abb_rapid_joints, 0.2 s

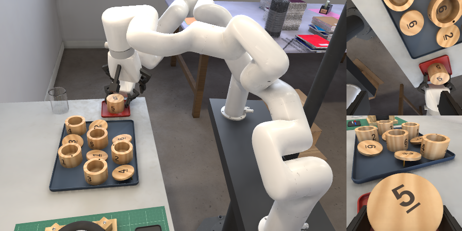R joints -13 36 0 108 77 70 -141, 626 -254 31, 24 89 -40, 97 -26 0, 84. L joints -105 -53 94 69 71 104 79, 549 -42 239, -11 -27 -96, 95 -31 -2, 89. Camera 469 823 734, -8 -81 -58, -100 4 7
T_ROB_R: MoveAbsJ [-13.3,35.9,0.3,107.8,77.0,70.1,-141.3], vmax, fine, tool0;
T_ROB_R: g_MoveTo 84.4;
T_ROB_L: MoveAbsJ [-105.4,-53.1,93.7,69.5,70.6,104.0,78.7], vmax, fine, tool0;
T_ROB_L: g_MoveTo 88.8;

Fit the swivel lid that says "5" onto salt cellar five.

T_ROB_R: MoveAbsJ [-14.7,33.5,-0.7,108.3,75.0,72.4,-139.9], vmax, fine, tool0;
T_ROB_R: g_MoveTo 89.0;
